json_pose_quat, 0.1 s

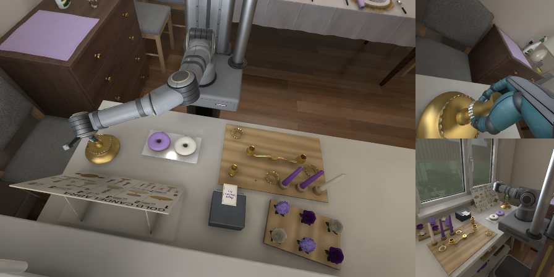R 415 -359 885, 1 1 -100, -70 -71 -1, 25, tips 10 20 104, 18 58 105, 3 58 105. Base. Camera 776 108 1597, -52 -3 -86, -15 99 5
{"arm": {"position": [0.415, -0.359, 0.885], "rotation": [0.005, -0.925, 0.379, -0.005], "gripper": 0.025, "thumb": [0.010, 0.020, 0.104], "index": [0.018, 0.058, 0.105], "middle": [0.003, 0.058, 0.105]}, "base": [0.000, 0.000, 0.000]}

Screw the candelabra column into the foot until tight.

{"arm": {"position": [0.416, -0.358, 0.885], "rotation": [0.002, -0.861, 0.508, -0.001], "gripper": 0.010, "thumb": [0.015, 0.037, 0.100], "index": [0.017, 0.047, 0.102], "middle": [0.003, 0.052, 0.103]}}
